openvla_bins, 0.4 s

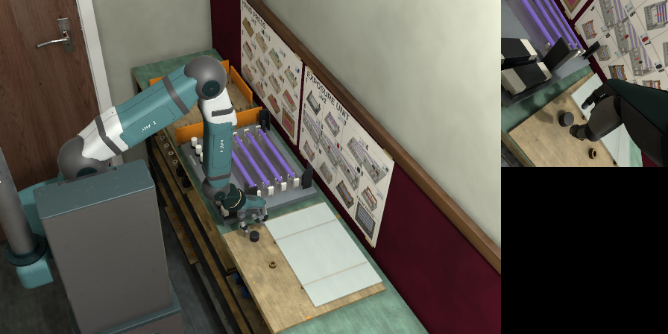R 12 174 1773, 9 82 57, 83 -38 41, 25, tips 15 19 124, 15 74 125, 6 44 74. Base. Camera 2225, 0 -73 -68

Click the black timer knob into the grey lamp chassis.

128 136 136 128 127 127 65 128 128 128 128 128 128 128 128 128 128 128 128
